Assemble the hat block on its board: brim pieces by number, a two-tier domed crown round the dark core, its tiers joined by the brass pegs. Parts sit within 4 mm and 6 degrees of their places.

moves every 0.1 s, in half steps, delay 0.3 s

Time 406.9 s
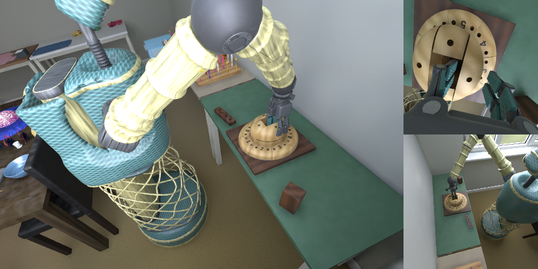C545 R563663406500600500532500405066e508525335

R496500502500498500461
hold
hold
R498502500
R498508500
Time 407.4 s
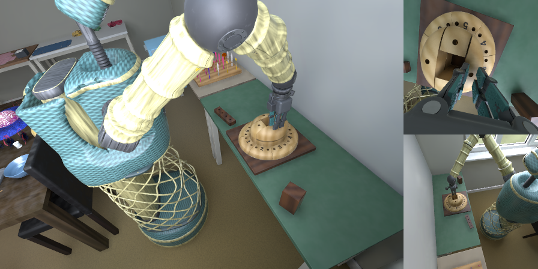C545 R562659406500600500534500406013e506524335

R500516500
R500518500
R500522500
R500524498
R500522498
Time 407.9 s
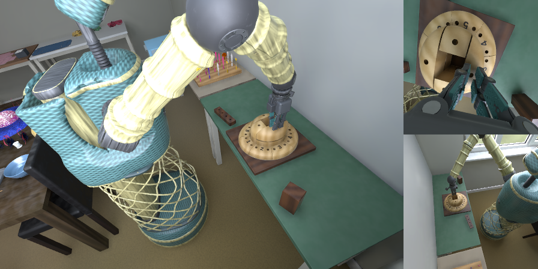C545 R562661406500600500534500406014e507524335

R500524498
hold
hold
R500504498
R500488498e494494496
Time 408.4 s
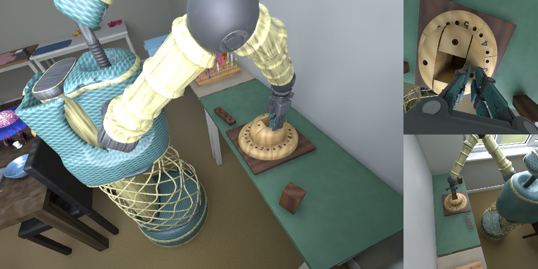C545 R562662407500600501534501406013e508525336

R500484500e494494494
Re496494500
hold
hold
R499488492
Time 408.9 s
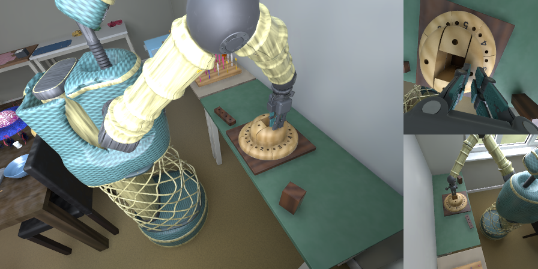C545 R562660406500600500534500406014e507524334

R498476478500496500540
R498472450500492500540
R498474420500488500540e464502420
R495480402500484500540e459510405
R494486396500484500532e457514405
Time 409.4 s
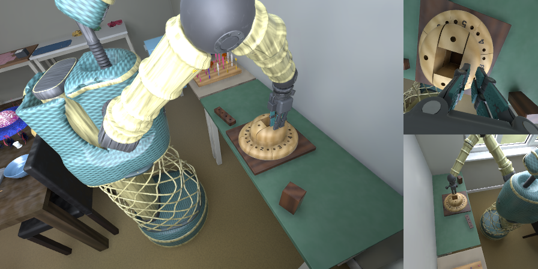C545 R562657403500600500536500407022e505523332

R496492396498482500500e457518409
R496496396498482500500
R496498394498484500500
R496502392498484500500e454530415
R496506392498482500500e454538415
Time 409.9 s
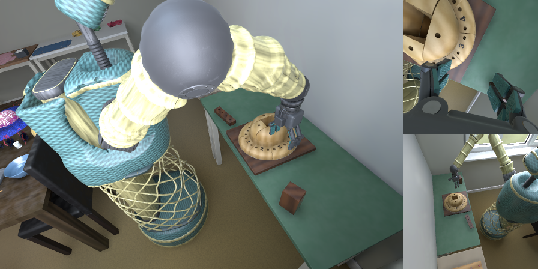C545 R561653376500600500550500413087e494526307

R496512392498482500500e452538423
R496518396498484500500e457538433
R497522406498486500500e462538441
R499526428498488500500e475532460
R498528452498492500500e488524477
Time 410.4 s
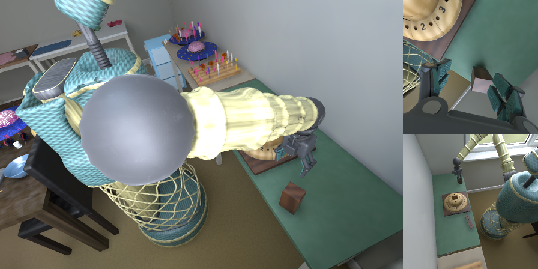C545 R560655346500600501564500423087e480535284

R500522476
R499512492
R500506500
R500504502
hold
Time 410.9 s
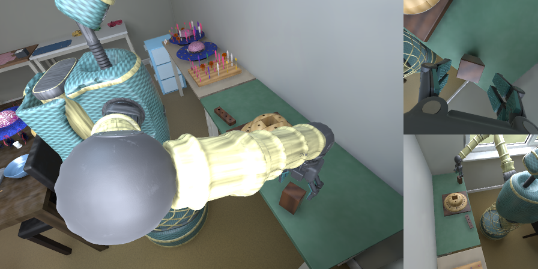C545 R560662331500600500569500428087e474543273

hold
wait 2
R498506500
R498516500
R496528502
R496534502500502500500e514512501
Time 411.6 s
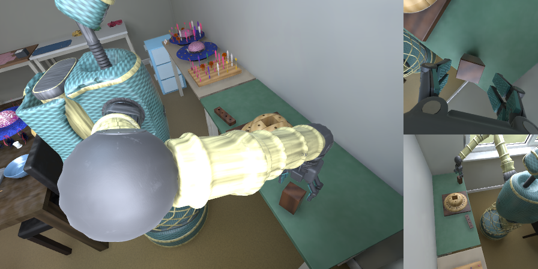C545 R560663331500600500569500428087e475543273

R498528502e512512499
R500518500e508508499
R500506502
hold
R498498502500500500467
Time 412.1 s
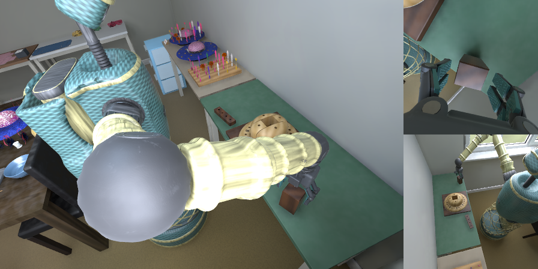C545 R559670331500600500569500427087e478545274

hold
hold
hold
hold
hold
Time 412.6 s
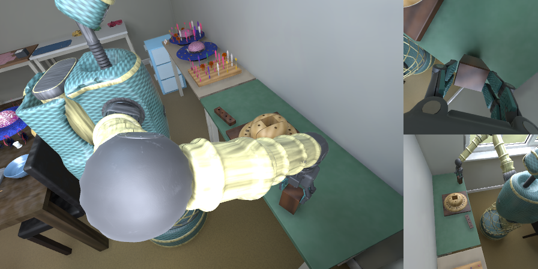C545 R559670331500600500569500427062e478546274

R500486506500498500500
R499472514500494500500
R499450534500488500500
R498436554500480500500e499476516
R499432574498472500500e508474523
R500436582500468500500
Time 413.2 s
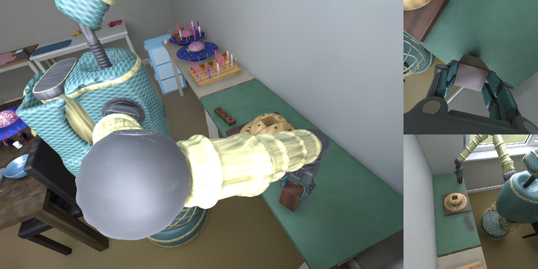C545 R559667333500600500571500430062e477544274

R501440588500468500500
R499444590500466500500e523474540
R497448592500464500500e525480538
R497450592502464500500e525480542
R499452594502464500500e527478546
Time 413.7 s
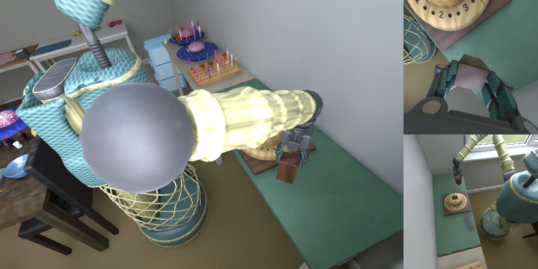C545 R559649355500600499588500452062e480536282

R499454596500464500500e532480550
R499456598500464500500e534482552
R499460598502464500500e534486554
R499464600502462500500e534488558
R499470600502460500500e537490561
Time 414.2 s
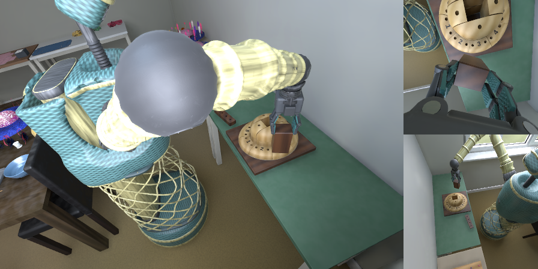C545 R558636381500600499599500485062e488530295

R499478600502462500500e539494563
R497490596500464500500e541500563
R500506576500472500500
R500518550502480500500
R500518524502490500500
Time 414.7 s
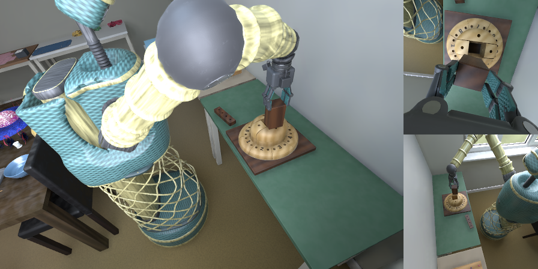C545 R558629408500600500598500522062e498526312

R501512508
R500506502
R500504500
hold
hold
